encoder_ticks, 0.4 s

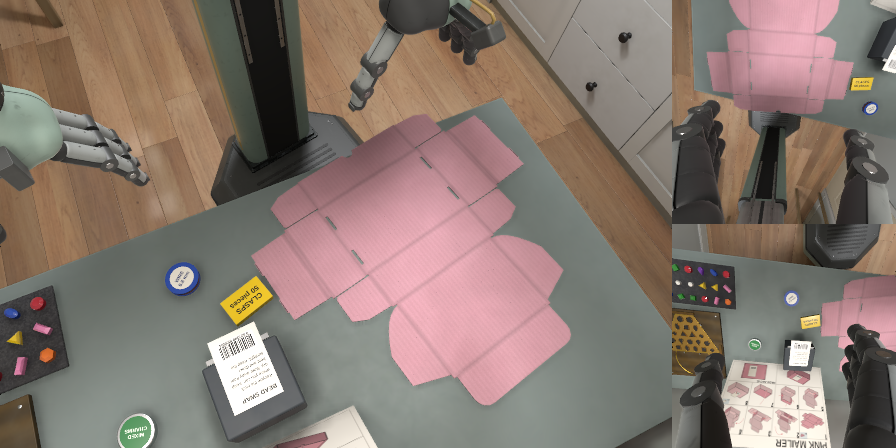R joints -5 128 7 114 -73 35 33, 410 -462 379, 0 1 -100, 0 100 1, 126, tips 0 -75 145, 23 74 147, 0 74 147, -23 74 147. L joints 129 1 -109 90 -71 38 -90, 482 -62 376, 0 0 -100, 0 -100 0, 126, tips 0 76 145, 23 -74 147, 0 -74 147, -23 -74 147. Torso joints 800. Base. Camera 773 -367 835, -35 24 -91, 57 82 0
1994,3507,2126,3346,1219,2441,2429,126,0,-75,145,23,74,147,0,74,147,-23,74,147,3511,2054,807,3077,1241,2486,1023,126,0,76,145,23,-74,147,0,-74,147,-23,-74,147,800,0,0,2048

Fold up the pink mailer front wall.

1994,3510,2131,3352,1218,2442,2436,126,0,-75,145,23,74,147,0,74,147,-23,74,147,3512,2063,808,3085,1242,2483,1024,126,0,76,145,23,-74,147,0,-74,147,-23,-74,147,800,-3,-26,2060
